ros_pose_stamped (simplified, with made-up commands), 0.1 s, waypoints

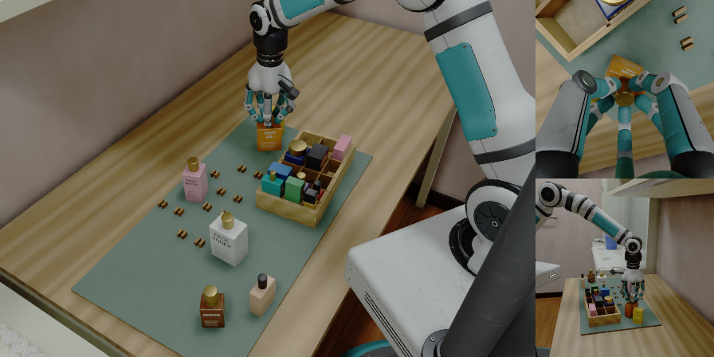R 636 131 864, 0 0 -100, 75 67 0, 26, tips 0 -21 147, 20 -7 147, 12 17 147, -13 17 147, -20 -7 147. Base. Camera -215 538 1545, 66 -31 -69, -42 -91 1
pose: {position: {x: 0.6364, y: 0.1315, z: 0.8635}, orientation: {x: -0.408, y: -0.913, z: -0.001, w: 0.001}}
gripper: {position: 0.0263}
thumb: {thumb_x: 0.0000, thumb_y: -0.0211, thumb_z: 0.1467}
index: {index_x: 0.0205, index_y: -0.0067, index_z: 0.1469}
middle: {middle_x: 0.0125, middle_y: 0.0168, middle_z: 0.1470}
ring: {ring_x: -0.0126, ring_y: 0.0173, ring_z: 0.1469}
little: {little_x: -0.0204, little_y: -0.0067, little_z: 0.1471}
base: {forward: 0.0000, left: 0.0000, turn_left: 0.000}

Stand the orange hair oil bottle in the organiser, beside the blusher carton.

pose: {position: {x: 0.6365, y: 0.1309, z: 0.8582}, orientation: {x: -0.413, y: -0.911, z: 0.001, w: 0.000}}
gripper: {position: 0.0177}
thumb: {thumb_x: 0.0000, thumb_y: -0.0162, thumb_z: 0.1467}
index: {index_x: 0.0155, index_y: -0.0047, index_z: 0.1469}
middle: {middle_x: 0.0085, middle_y: 0.0123, middle_z: 0.1469}
ring: {ring_x: -0.0096, ring_y: 0.0128, ring_z: 0.1468}
little: {little_x: -0.0144, little_y: -0.0047, little_z: 0.1471}
